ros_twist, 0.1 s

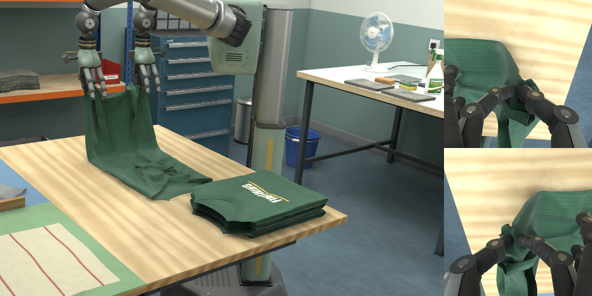R 377 34 240, -1 -1 -100, -57 82 0, 1, tips 0 -14 144, 23 78 145, 0 5 145, -23 78 145. L 556 158 240, -1 0 -100, 58 -81 -1, 0, tips 0 8 145, 23 -80 145, 0 -10 147, -23 -78 145. Base. Camera 267 2174 733, -9 -94 -32, -99 7 8

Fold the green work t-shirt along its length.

right_twist: {linear: {x: -0.009, y: 0.012, z: 0.003}, angular: {x: 0.00, y: 0.00, z: 0.00}}
right_gripper: {position: 0.000}
right_thumb: {thumb_x: 0.000, thumb_y: 0.000, thumb_z: 0.000}
right_index: {index_x: 0.000, index_y: 0.000, index_z: 0.000}
right_middle: {middle_x: 0.000, middle_y: 0.000, middle_z: 0.000}
right_ring: {ring_x: 0.000, ring_y: 0.000, ring_z: 0.000}
left_twist: {linear: {x: -0.009, y: 0.012, z: 0.003}, angular: {x: 0.00, y: 0.00, z: 0.00}}
left_gripper: {position: 0.000}
left_thumb: {thumb_x: 0.000, thumb_y: 0.000, thumb_z: 0.000}
left_index: {index_x: 0.000, index_y: 0.000, index_z: 0.000}
left_middle: {middle_x: 0.000, middle_y: 0.000, middle_z: 0.000}
left_ring: {ring_x: 0.000, ring_y: 0.000, ring_z: 0.000}
cmd_vel: {linear: {x: -0.131, y: 0.182}, angular: {z: 0.00}}
